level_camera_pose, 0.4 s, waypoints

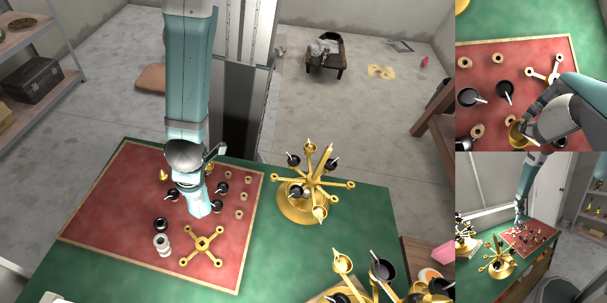R -64 609 345, -21 80 56, 28 60 -75, 0, tips 15 38 124, 16 54 126, 6 43 70. Base. Camera 700, 3 77 64, 100 -3 0
R484652336479580556528560425000t500500500i500500500m500500500 B500500500

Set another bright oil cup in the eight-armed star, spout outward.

R516636340499580561500561420000t501503499i501496499
